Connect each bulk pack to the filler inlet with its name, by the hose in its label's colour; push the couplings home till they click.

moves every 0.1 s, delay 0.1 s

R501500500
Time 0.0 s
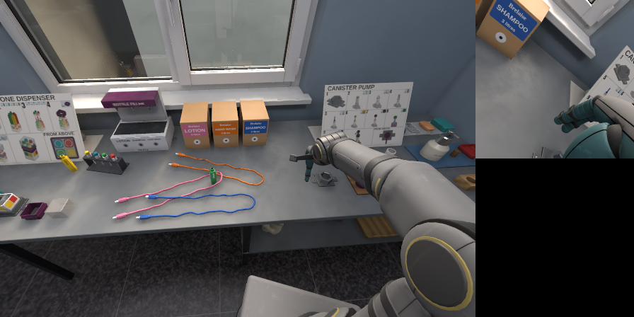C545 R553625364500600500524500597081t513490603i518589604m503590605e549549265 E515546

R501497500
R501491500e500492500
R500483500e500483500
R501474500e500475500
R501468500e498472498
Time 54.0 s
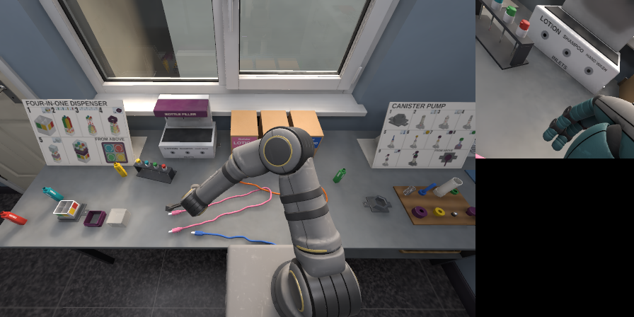C552 R452678339483598496494503600030t513518605i520561605m506561605e519575317 E500552

R470503486504484498500
R482502492502490499500
hold
hold
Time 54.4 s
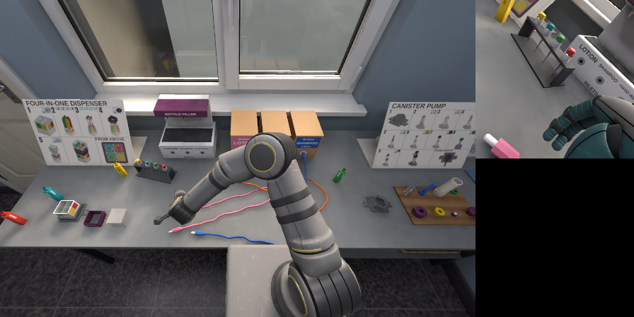C552 R441679333487599497474499597030t513518605i520561605m506561605e512578316 E500552

hold
hold
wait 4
R497507500
R492516500
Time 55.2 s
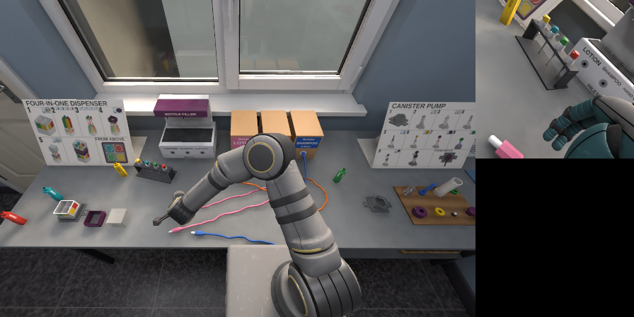C552 R440679333487599497473499596030t513518605i520561605m506561605e512578316 E500552

R490522499
R492522500
R496520500
R499517500
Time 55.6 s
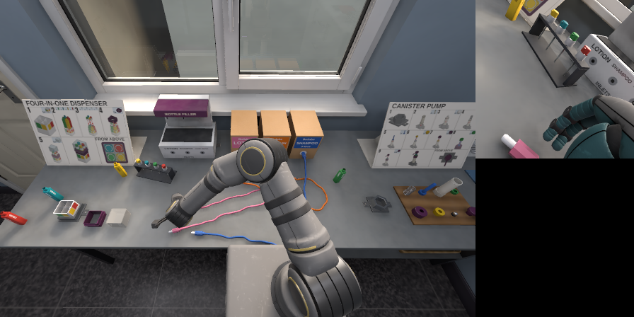C552 R437685333487599497473499596030t513518605i520561605m506561605e508584317 E500552

R500511500
hold
hold
hold
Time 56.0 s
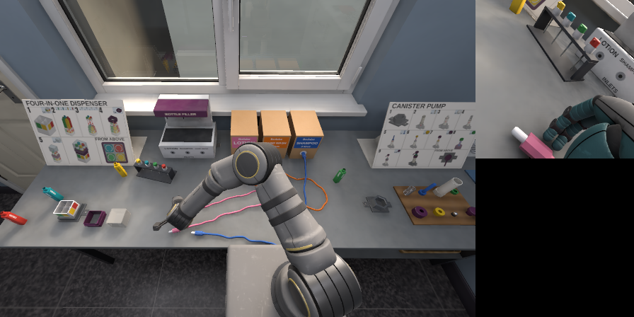C552 R437690333487599497473499596030t513518605i520561605m506560605e507587318 E500552

Rt500506500i500495500m500496501
hold
Ri500495500m500496500
Rt500505500i500495500m500495500
Rt500504500i500495500m500495500
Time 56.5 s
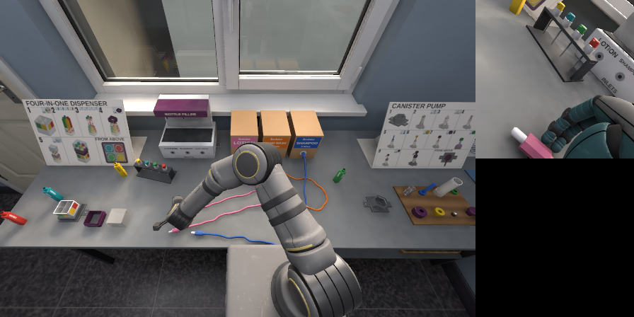C552 R437690333487599498473499596021t513523605i520556605m506558605e506587318 E500552

Rt500505500i500495500m500495500
Rt500505500i500494500m500495500
Rt500500499i500500499m500495500
Rm500495500
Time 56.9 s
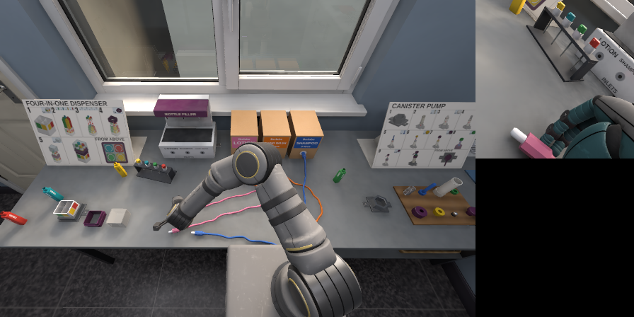C552 R437690333487599497473499596013t513526605i521552606m506551605e506587318 E500552

Rt500500499i499500499m500495500
Rt501511498i499494499m499498499
Rt502520494i498489498m499495497
Rt502526490i498487496m499492495
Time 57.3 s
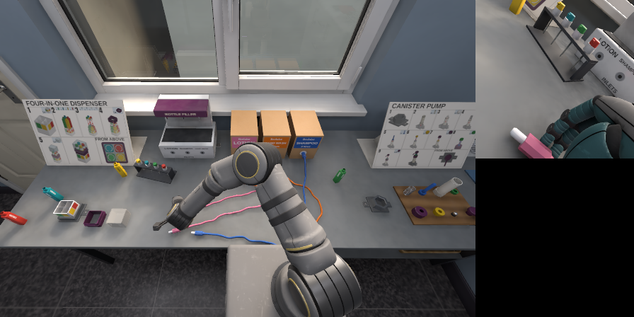C552 R437690333487599497473499596011t513526605i520551605m505549605e507587318 E500552

R501500500i498487495
hold
hold
R504484504500503501500
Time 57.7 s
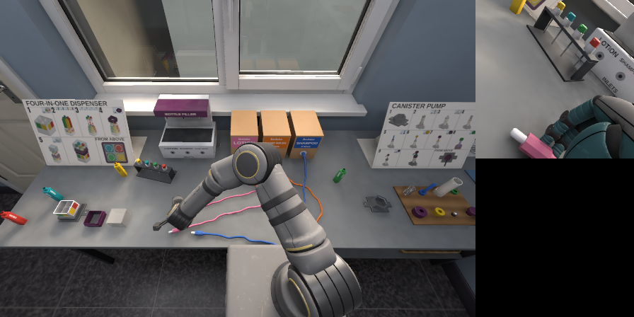C552 R437690333487599497473499596010t512528604i520551606m505549605e507587318 E500552

R508469508499506502500
R515461516498513503500
R521464521496518503500e524477498
R525470525495522503500
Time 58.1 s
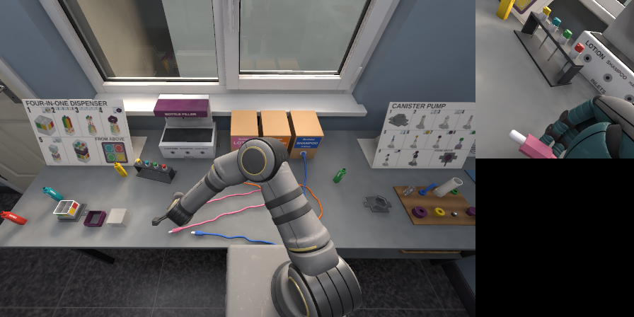C552 R439682335485599497479499598010t512528604i521551605m505549605e510582317 E500552

R526473526494523504500
R527475525495523504500
R528478524495523504500
R530481523495523504500
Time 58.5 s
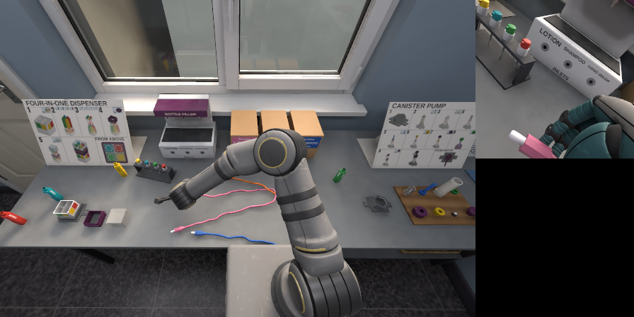C552 R447673344479598496505505600009t512528604i521551605m505549605e518576317 E500552

R532484523495524504500
R534487522495524504500
R536490520495524504500
R538493519495523504500e522494499
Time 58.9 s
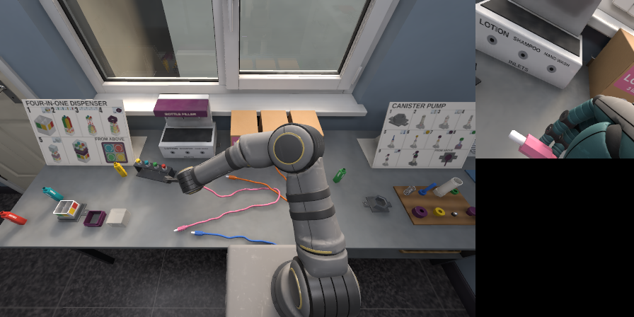C552 R457667352474596497532512594009t511528604i521551605m505549605e525572316 E500552

R540496517494523504500
R541498517494523504500
R542499517495523504500
R542499516495523504500
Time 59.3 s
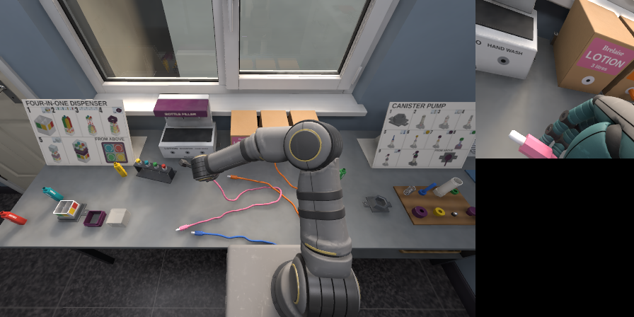C552 R469665358468595498555520581009t511528604i521551605m505549605e532570315 E500552

R542500516495524504500
R540502517495524504500e519502501
R538505518495524504500
R536509518495523504500
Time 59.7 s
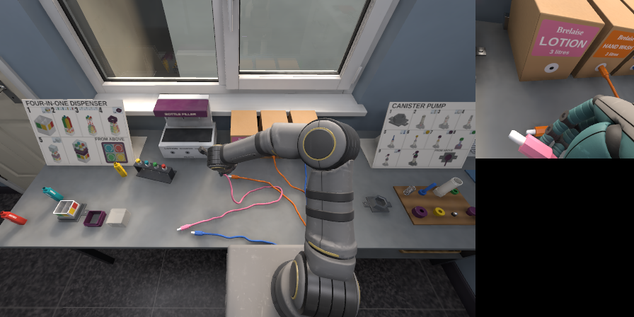C552 R483665364463593503574527561009t511528604i521551605m505549605e538569314 E500552

R533512519495523504500
R529516520495523504500
R526519521495523505500
R523524523495523505500
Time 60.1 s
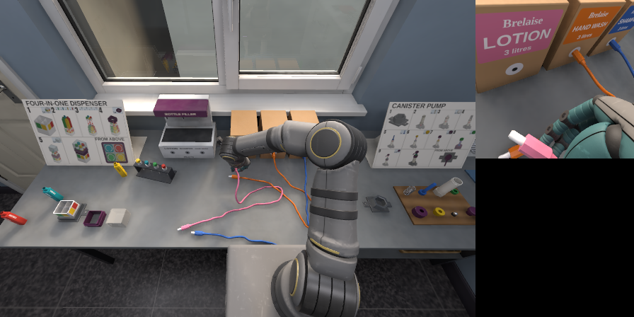C552 R495670371460591508587535533009t512528604i521551605m505549605e543574318 E500552

R521526523495523504500
R517526521495520503500e503530516
R513522517496517503500
R508514510
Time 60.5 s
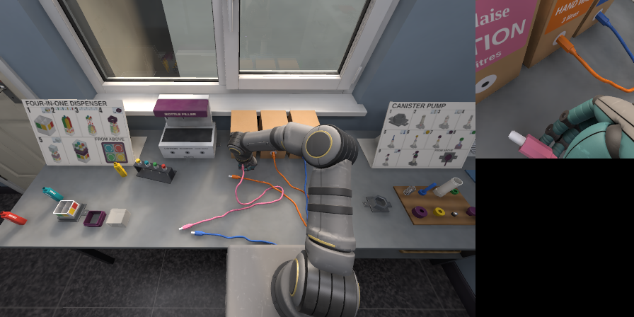C552 R501677378459590512591540510009t511528604i521551605m505549605e544581322 E500552

R504506505
hold
hold
hold
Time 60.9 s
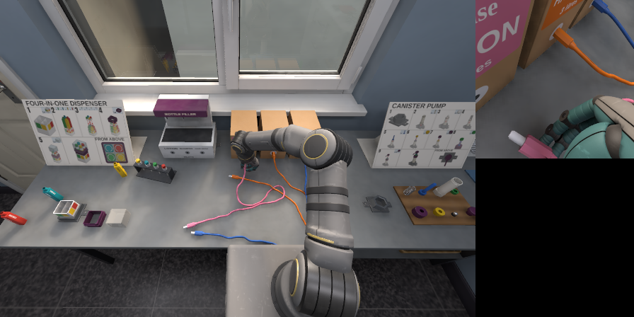C552 R503681381458590514591542502009t511528604i521551605m505549605e544585324 E500552

hold
hold
R500499500500501500500
hold
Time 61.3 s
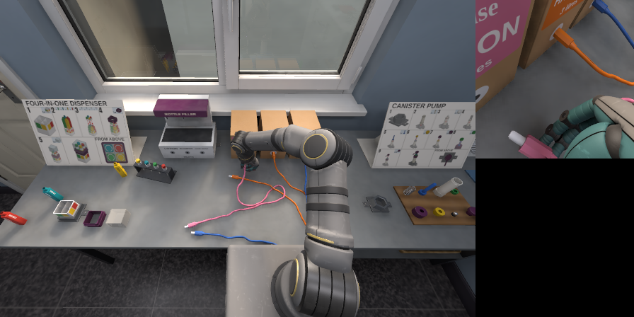C552 R503681381458590514591542502009t511528604i521551605m505549605e544585324 E500552

hold
R500500500
hold
hold
R500500508499504501500
